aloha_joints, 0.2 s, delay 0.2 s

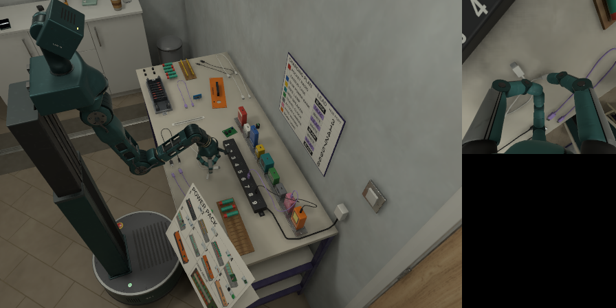R joints 4 8 113 6 -86 157, 462 -38 50, -4 -17 -99, -95 -30 8, 8, tips 0 -2 136, 21 12 152, -8 5 135. Torso joints 715. Base. Camera 204 -963 1298, 23 59 -77, 94 -35 1
[0.064, 0.141, 1.981, 0.101, -1.501, 2.738, 0.05, 0.000, -0.002, 0.136, 0.021, 0.012, 0.152, -0.008, 0.005, 0.135, 0.715, 0.000, 0.000, 0.000]

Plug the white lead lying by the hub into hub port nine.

[0.064, 0.141, 1.981, 0.101, -1.501, 2.737, 0.01, 0.000, 0.006, 0.128, 0.014, 0.009, 0.153, 0.003, -0.001, 0.126, 0.715, 0.000, 0.000, 0.000]
